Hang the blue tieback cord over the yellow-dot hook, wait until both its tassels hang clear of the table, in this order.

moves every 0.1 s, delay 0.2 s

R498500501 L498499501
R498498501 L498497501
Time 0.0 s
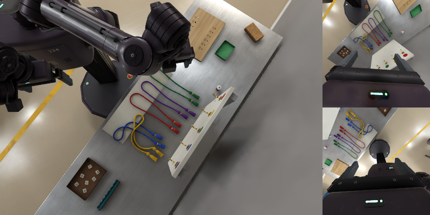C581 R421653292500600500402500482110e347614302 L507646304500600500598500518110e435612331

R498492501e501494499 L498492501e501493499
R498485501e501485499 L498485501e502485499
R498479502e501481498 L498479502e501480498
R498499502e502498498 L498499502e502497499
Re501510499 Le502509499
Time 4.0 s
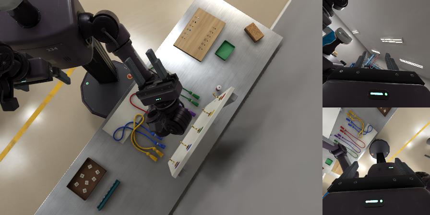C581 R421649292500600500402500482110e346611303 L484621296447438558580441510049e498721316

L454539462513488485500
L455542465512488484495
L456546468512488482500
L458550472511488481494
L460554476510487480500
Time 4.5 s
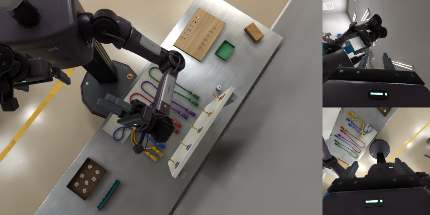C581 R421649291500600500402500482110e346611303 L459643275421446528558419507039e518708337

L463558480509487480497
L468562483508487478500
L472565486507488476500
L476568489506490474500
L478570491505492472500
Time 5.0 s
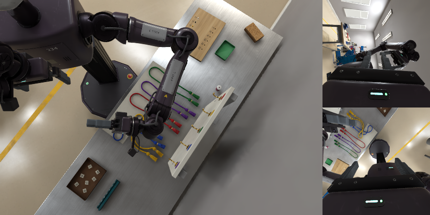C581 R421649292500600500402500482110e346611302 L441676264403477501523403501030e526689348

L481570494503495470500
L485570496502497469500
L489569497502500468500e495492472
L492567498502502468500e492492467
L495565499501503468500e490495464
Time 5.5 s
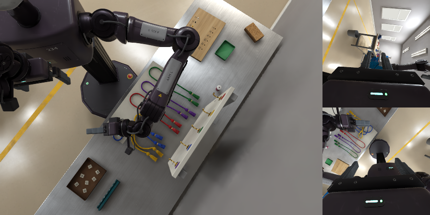C581 R421649291500600500402500482110e346611302 L432716260405531493469405495030e525684341

L497563500500504469500e488497461
L500560500500505469500e484496459
L502558501500505469500e480496459
L503555502499506470500
L504553502499506470500
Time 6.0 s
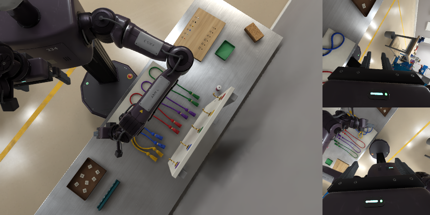C581 R421649291500600500402500482110e346611303 L432751259439579500421439499030e518682320

L505552503498506470500
L505547503498506472500
L504538503498505477500
L504529503497504481500
L503520503498503487500
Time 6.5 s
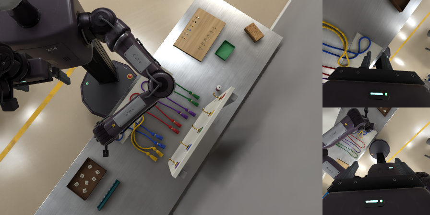C581 R421649291500600500402500482110e346611303 L435778260486599502402486511030e501684299

L501511502499502493500
L500504502499501497500
L499501502
hold
hold
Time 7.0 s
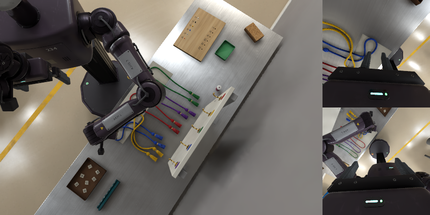C581 R421649292500600500402500482110e346611303 L436784261500600500401500515030e494686295

hold
hold
L499499501
L498499502
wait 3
L499503500
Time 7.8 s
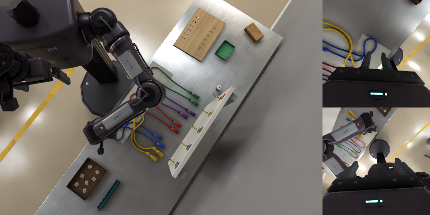C581 R421649291500600500402500482110e346611303 L436784261500600500401500515030e494686295

L499509500e494501496
L499517500500501499500e493506496
L498523500e493511497
L498527500500501500500
L498527500
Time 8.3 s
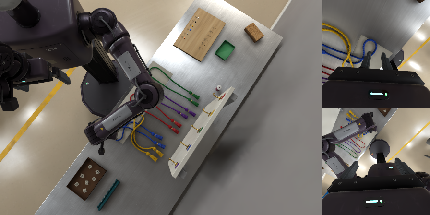C581 R421649291500600500402500482110e346611303 L436792261501600500401501516030e492688293

L498523501500501500500
L499518501
L499514501
L500510500
hold
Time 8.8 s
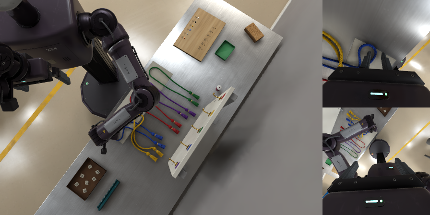C581 R421649291500600500402500482110e346611303 L435804260500600500401500517030e488695293

L499501501
hold
L499501501500500500470
hold
hold
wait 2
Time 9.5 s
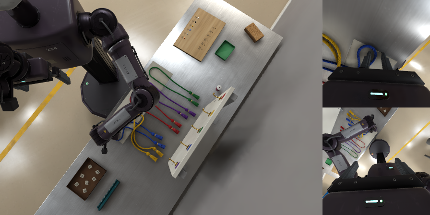C581 R421649292500600500402500482110e346611303 L435805260500600500401500517030e488695293

hold
L500501500
hold
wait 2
L500498500499500500500
L499495500497500501500
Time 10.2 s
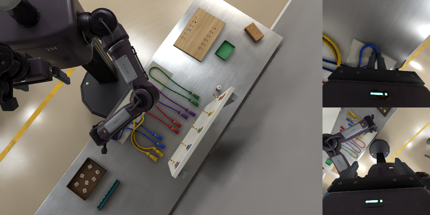C581 R421649292500600500402500482110e346611303 L435805260500600500401500517006e488696293

L499490500496500503500
L499486501495501504500
L499484501494501504500
L500483501494501503500
L501480501494501504500
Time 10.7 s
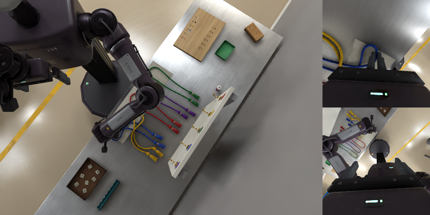C581 R421649292500600500402500482110e346611303 L435800260495600492402496518006e495693296

L502477502493502505500
L502472502491503505500
L502469502490502505500
L503467502491503506500
L503467503491504505500
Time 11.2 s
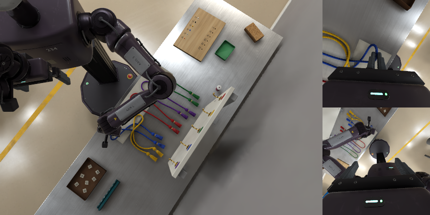C581 R421649291500600500402500482110e346611303 L437786260486596477403491523006e507687306

L503466503491503504500e519485524
L503466502492503504500
L503466502493504504500
L504467503493504503500
L504467503494504502500
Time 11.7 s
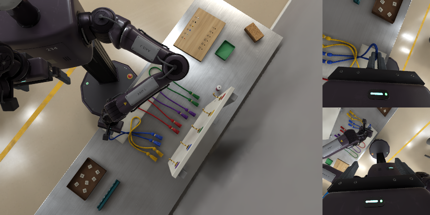C581 R421649292500600500402500482110e346611303 L439769261476590464406487530006e516680318

L503469503495504501500
L503470502495503501500
L504471503496503501500
L504471504496503500500
L505471503497503500500
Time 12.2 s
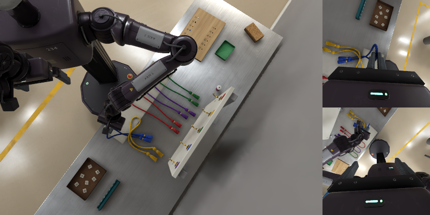C581 R421649292500600500402500482110e346611303 L442751263470585457408487538006e523676331

L506473503498503500500
L506474504498503499500
L506474505498503499500
L507474505499502499500
L508474504499502498500
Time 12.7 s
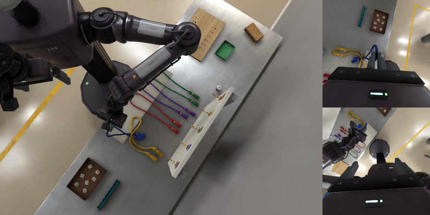C581 R421649291500600500402500482110e346611302 L446735265468583454411490545006e526673343

L508474505499503498500
L508474505500503498500
L509474505500503498500
L509473505500502498500
L508473505500502498500e501493507
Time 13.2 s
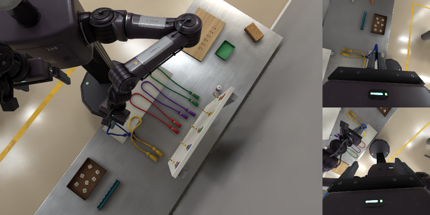C581 R421649291500600500402500482110e346611302 L451721267468583455413494549006e526671349

L507475505500503498500e500493505
L506478504500502498500e500494503
L505482504500501499500e499496502
L504484503500502499500
L504485503
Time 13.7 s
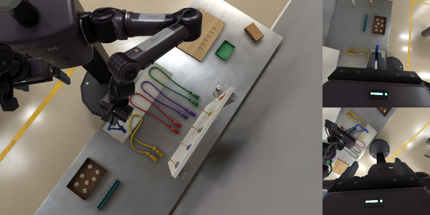C581 R421649292500600500402500482110e346611302 L456708269469584455415496552006e526668352

L503486503500501499500
L502490503
L500493502500501499500
hold
hold
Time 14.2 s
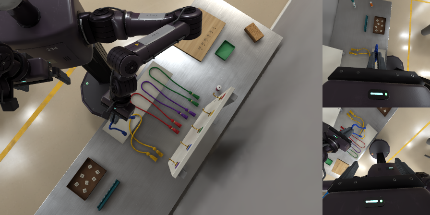C581 R421649292500600500402500482110e346611302 L458702270469585457416498554006e526666352

hold
L499499501
hold
hold
hold
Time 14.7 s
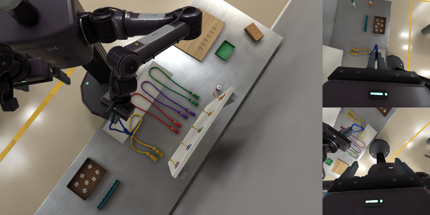C581 R421649291500600500402500482110e346611302 L458702270469585457416498555006e526666352

hold
hold
hold
hold
hold
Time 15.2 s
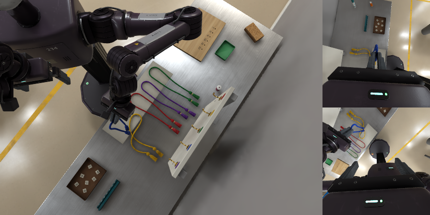C581 R421649291500600500402500482110e346611302 L458702270469585457416498555006e526666352

hold
hold
hold
hold
hold
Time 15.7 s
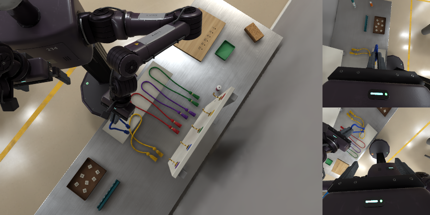C581 R421649291500600500402500482110e346611302 L458702270469585457416498555006e526666352

hold
hold
hold
hold
hold
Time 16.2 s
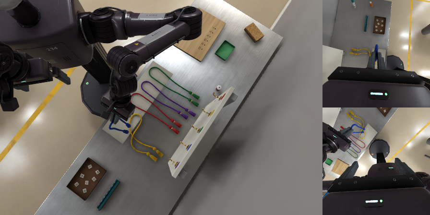C581 R421649291500600500402500482110e346611302 L458702270469585457416498555006e526666352

hold
hold
hold
hold
hold
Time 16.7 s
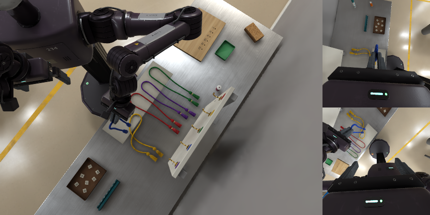C581 R421649291500600500402500482110e346611302 L458702270469585457416498555006e526666352

hold
hold
hold
L499499501
L501499501499499500500
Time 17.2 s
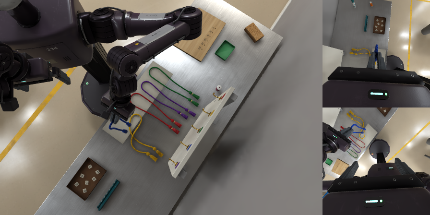C581 R421649291500600500402500482110e346611302 L458702270469585457416498555006e526666352

L504499502498499500500
L509498504497499499500
L514497505495498499500
L519496505494497499500
L523496506493496499500
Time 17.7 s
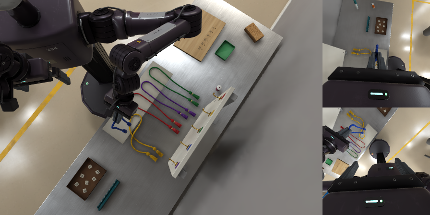C581 R421649291500600500402500482110e346611302 L463701271471583452415501553006e526670358

L528496507492495499500
L532495508491495498500
L537494509491494497500
L541494510491493495500
L546494512491492493500e486519536
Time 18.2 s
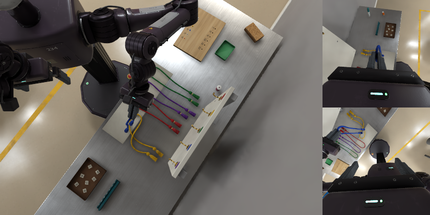C581 R421649292500600500402500482110e346611302 L480699274478575437411511544006e524682376

L549494512492492492500e483511539
L550494513493491491500e480501541
L550493513493491490500e479495538
L547493512494491489500e481495530
L543494512496491488500
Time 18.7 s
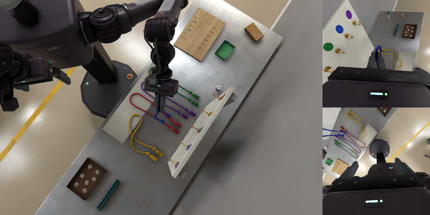C581 R421649292500600500402500482110e346611302 L505696280498567425408529528006e517687393

L539495511498492489500
L534495509499493490500
L528496508499493491500
L524497508500494492500
L519496507500496493500
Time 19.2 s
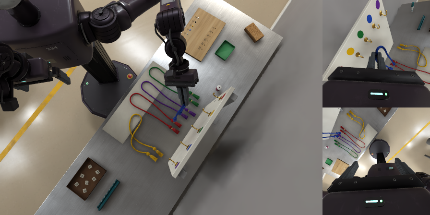C581 R421649291500600500402500482110e346611302 L530694286524560424414549511006e509685405

L515496506500496494500e499503502
L510498504500497496500
L506498502500498498500
hold
L499499502
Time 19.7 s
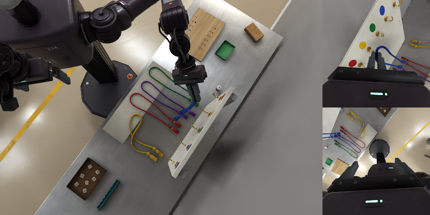C581 R421649292500600500402500482110e346611302 L538693288534557426418557506006e508685406

hold
hold
hold
hold
hold
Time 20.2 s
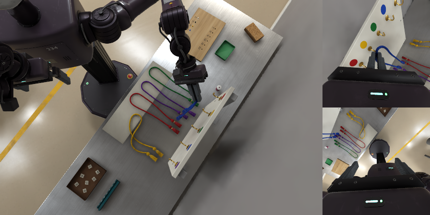C581 R421649292500600500402500482110e346611302 L538693289535557426418557506006e508685406

hold
hold
hold
hold
L501499499
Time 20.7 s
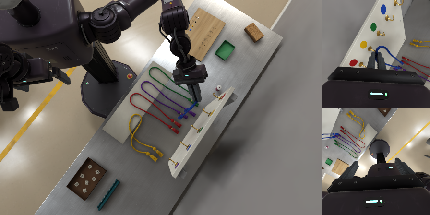C581 R421649291500600500402500482110e346611302 L538693289534557426418557506006e508685406

L504499497
L508499494
L512499491
L514500490
L515501491
